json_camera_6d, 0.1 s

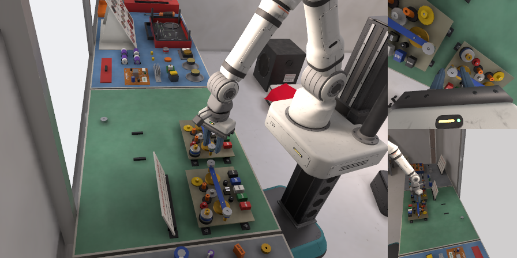R 59 54 996, -10 77 64, -76 -47 45, 37. Base. Camera 730, 10 -77 -63
{"arm": {"position": [0.059, 0.054, 0.996], "rotation": [-0.643, 0.439, -0.628, -0.760, -0.470, 0.450], "gripper": 0.037}, "base": [0.000, 0.000, 0.000]}

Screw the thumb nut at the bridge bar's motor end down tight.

{"arm": {"position": [0.059, 0.054, 0.996], "rotation": [-0.262, 0.597, -0.758, -0.960, -0.243, 0.140], "gripper": 0.037}, "base": [0.000, 0.000, 0.000]}
